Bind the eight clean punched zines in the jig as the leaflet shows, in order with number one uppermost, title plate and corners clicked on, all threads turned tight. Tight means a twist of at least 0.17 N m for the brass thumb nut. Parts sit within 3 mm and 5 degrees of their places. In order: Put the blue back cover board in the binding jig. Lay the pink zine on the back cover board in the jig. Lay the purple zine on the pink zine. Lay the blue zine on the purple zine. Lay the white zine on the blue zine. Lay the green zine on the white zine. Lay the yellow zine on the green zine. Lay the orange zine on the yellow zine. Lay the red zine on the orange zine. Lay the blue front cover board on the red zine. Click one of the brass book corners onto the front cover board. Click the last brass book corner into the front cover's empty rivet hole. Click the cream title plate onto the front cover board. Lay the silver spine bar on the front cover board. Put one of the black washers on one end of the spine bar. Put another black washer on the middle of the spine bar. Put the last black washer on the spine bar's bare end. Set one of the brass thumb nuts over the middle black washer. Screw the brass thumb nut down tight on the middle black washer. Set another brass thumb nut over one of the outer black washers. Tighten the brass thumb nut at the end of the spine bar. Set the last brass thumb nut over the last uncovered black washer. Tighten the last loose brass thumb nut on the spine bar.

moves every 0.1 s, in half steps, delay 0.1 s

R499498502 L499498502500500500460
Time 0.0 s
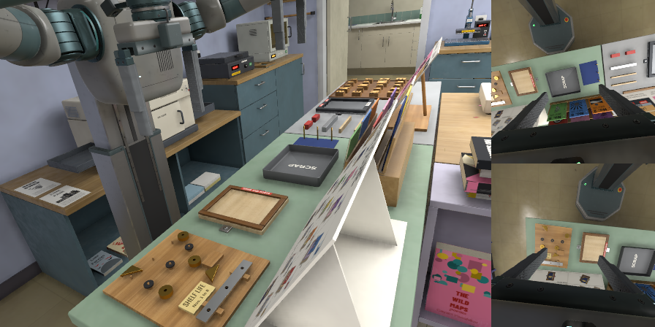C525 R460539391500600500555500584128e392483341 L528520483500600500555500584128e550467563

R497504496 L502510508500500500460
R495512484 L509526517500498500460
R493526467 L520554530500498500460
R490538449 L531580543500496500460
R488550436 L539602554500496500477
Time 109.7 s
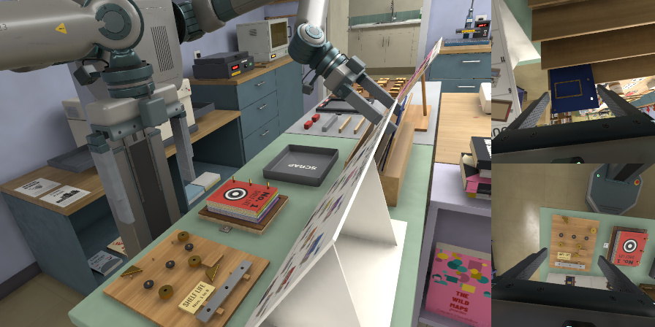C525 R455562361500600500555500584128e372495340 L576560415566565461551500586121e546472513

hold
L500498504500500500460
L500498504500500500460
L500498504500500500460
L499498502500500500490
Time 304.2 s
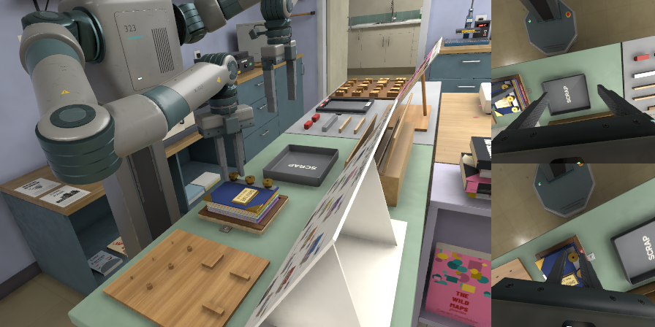C525 R480590427499600500580501559032e431532358 L519561479500600501555499584121e549462552

R499498502501350498500
R499498502500348500500e509458489
R497498501500348500500
R497498501500348500500
R497498501500348500500
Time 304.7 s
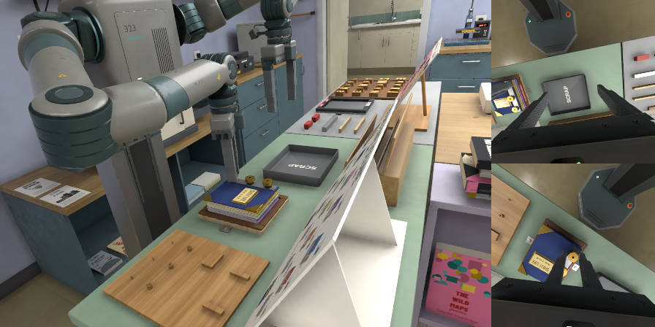C525 R480590427500600500489500599032e433525357 L519561479500600501555499584121e549462552

R498498499500350500500
R497498501500350500500
R498498499500350500500
R499498502500348500500
R499498502500348500500e507466495
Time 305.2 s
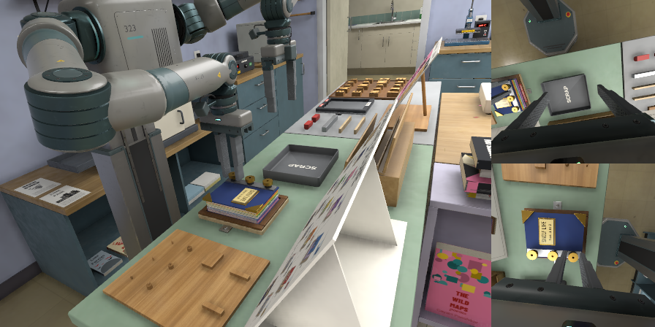C525 R480590427500600500409500541032e434519356 L519561479500600501555499584121e549462552

R499498502500348500500
R497498501500348500500
R497498501501348498500
R497498501501350498500
R497498501500350500500
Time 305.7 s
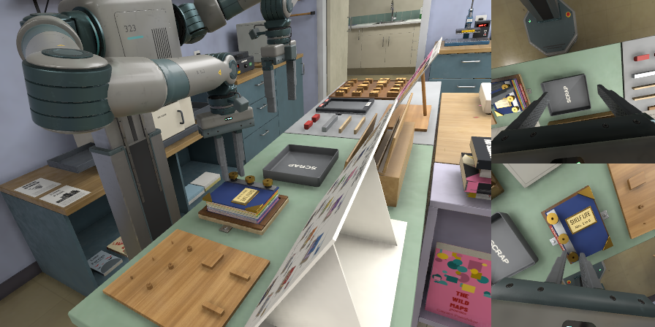C525 R480590427500600500419500442032e436512356 L519561479500600501555499584121e549462552

R497498501500350500500e509466500
R500498500500348500500
R499498502502348501500
R497498501500348500500
R497498501500350500500
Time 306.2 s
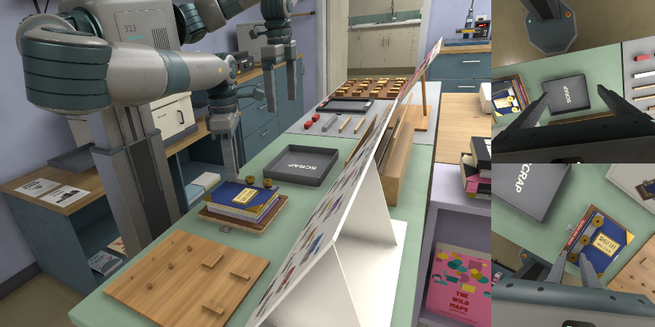C525 R480590427500600500509500400032e438506356 L519561479500600501555499584121e549462552

R498498499500356500500
R498498499500392500500
R497500501502436501469
R497500501500482500500
R499500502500518500500
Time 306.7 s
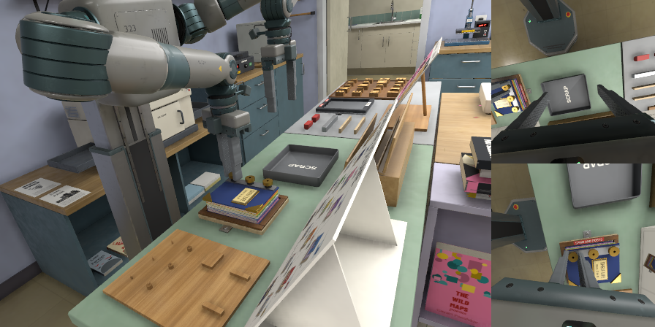C525 R480590427499600500569500428024e438503356 L519561479500600501555500584121e549462552

R499500502500564500500
R499500502500604500500
R497500501500634500500e494522499
R498500499500646500500
R498500499500650500500
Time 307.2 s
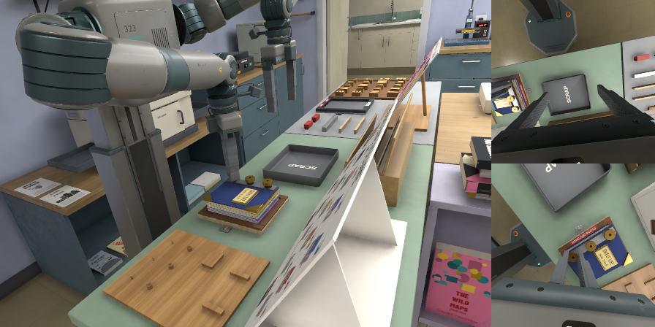C525 R480590427499600500510500401024e438506356 L519561479500600501555500584121e549462552

R498500499498652499500
R499500502498652499500
R499500502498652499500
R499500502500652500500
R499500502500652500500
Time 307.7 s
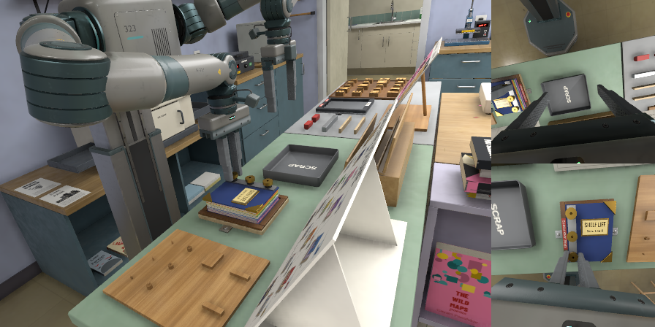C525 R480590427500600500419500441024e436513356 L519561479500600501555500584121e549462552

R497500501500652500500e493526501
R497500501500652500500
R497500501500652500500
R497500501500652500500
R497500501500652500500
